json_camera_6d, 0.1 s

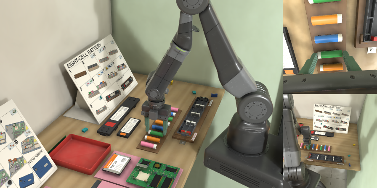R 62 149 1399, 1 87 49, 93 18 -33, 64. Base. Camera 842, -1 -87 -49
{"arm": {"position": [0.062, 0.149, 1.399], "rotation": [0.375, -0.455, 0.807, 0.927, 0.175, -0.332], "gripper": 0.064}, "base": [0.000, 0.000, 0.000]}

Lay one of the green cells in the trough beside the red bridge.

{"arm": {"position": [0.062, 0.146, 1.397], "rotation": [0.375, -0.455, 0.808, 0.927, 0.177, -0.331], "gripper": 0.055}, "base": [0.000, 0.000, 0.000]}
